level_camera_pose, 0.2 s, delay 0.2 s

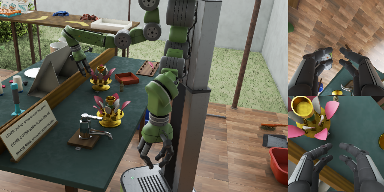R -311 645 1611, 35 94 2, 44 -14 -89, 17, tips 19 -16 146, 18 17 147, -18 16 147, -18 -17 147. L 70 587 736, 0 100 0, -96 0 -29, 17, tips 18 16 146, 18 -16 146, -18 -16 147, -18 16 146. Base. Camera 796, 3 43 90, 100 -6 0
R422661653535594502544486411017t500500500i500500500m500500500r500500500 L518647434500600500404500471017t500500500i500500500m500500500r500500500 B500500500

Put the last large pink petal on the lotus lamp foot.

R423660671538593499515493401017i500500499m500500499r500500499 L518647434500600500404500471016t500499500
